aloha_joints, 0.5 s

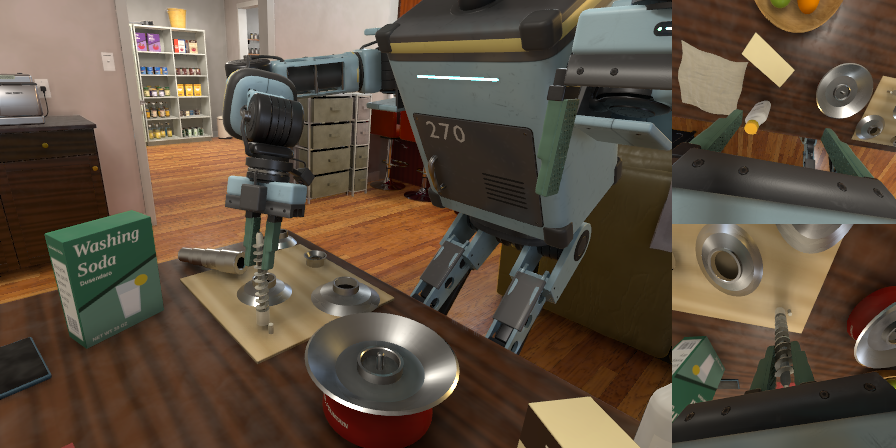R joints 115 22 -95 97 72 -73 48, 546 -36 131, 23 14 -96, -50 87 0, 20. L joints 138 69 -89 107 101 -104 39, 464 386 327, 0 0 -100, 0 -100 0, 110. Torso joints 345. Camera 798 474 407, -57 -74 -36, -79 61 3
[2.413, 1.202, -1.551, 1.865, 1.763, -1.821, 0.689, 1.00, 2.003, 0.392, -1.656, 1.695, 1.250, -1.268, 0.835, 0.18, 0.345]

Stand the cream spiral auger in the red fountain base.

[2.408, 1.203, -1.554, 1.866, 1.760, -1.816, 0.688, 1.00, 2.118, 0.255, -1.571, 1.629, 1.418, -1.354, 0.632, 0.14, 0.348]
